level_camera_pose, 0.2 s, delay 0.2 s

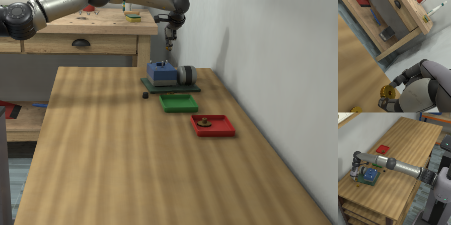R 18 433 1943, 0 100 0, -21 0 98, 11, tips 13 24 105, 12 56 106, 5 38 53, -8 35 48. Base. Camera 549, 1 34 94, 100 -4 0
R505608736500600500479500598011t500500500i500500500m500500500r500500500 B500500500

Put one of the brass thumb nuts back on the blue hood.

R503608712500600500448500586000t501510498i501490498
